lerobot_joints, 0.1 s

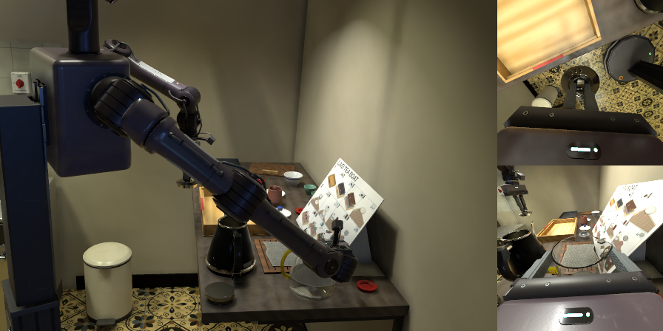R joints 48 38 -87 34 15 70 -114, 622 -255 1011, 38 91 -17, 92 -39 0, 110. L joints 103 52 -127 97 -63 5 -99, 479 300 1052, 0 0 -100, -80 -60 0, 13. Torso joints 928. Base. Camera -252 -1192 1640, 53 79 -31, 84 -54 6
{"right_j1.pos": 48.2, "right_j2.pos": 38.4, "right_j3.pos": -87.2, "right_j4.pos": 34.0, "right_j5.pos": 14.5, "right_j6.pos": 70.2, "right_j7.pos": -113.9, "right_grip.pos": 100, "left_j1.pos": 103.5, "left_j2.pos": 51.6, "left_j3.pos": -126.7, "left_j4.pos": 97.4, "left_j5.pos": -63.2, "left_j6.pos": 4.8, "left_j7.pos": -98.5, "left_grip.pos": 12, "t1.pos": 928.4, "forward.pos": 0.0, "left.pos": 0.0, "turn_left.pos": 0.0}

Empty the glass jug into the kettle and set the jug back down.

{"right_j1.pos": 48.2, "right_j2.pos": 38.4, "right_j3.pos": -87.2, "right_j4.pos": 34.1, "right_j5.pos": 14.5, "right_j6.pos": 70.1, "right_j7.pos": -113.9, "right_grip.pos": 63, "left_j1.pos": 103.5, "left_j2.pos": 51.6, "left_j3.pos": -126.7, "left_j4.pos": 97.4, "left_j5.pos": -63.2, "left_j6.pos": 4.8, "left_j7.pos": -98.5, "left_grip.pos": 0, "t1.pos": 928.4, "forward.pos": 0.0, "left.pos": 0.1, "turn_left.pos": 0.0}
